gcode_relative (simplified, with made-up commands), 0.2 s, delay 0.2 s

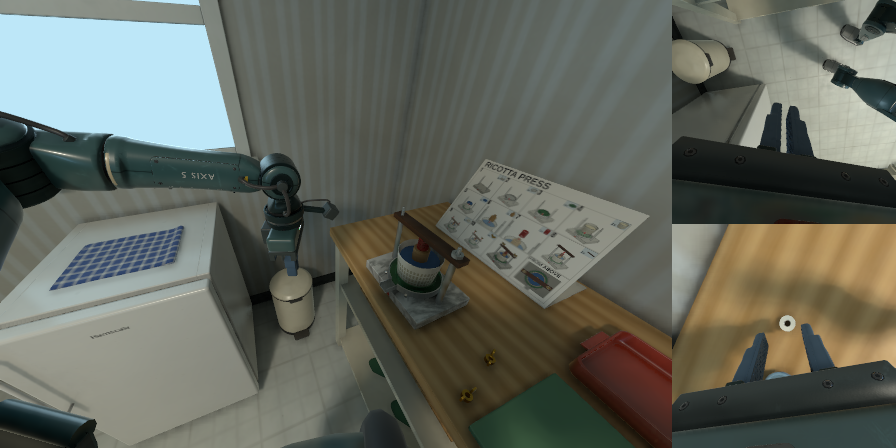R 37 -832 919, -16 -47 -87, -94 35 -2, 42. L 441 163 1044, 1 0 -100, -99 -16 -1, 8. Base. Head 10 34. Camera 116 15 1393, 81 14 -56, 17 -99 0

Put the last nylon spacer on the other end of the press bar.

T1 G91 G1 X-3.4 Y-7.0 Z-14.4
T2 G91 G1 X0.0 Y0.0 Z0.0 A0.0 B0.0 C0.0 S8.9
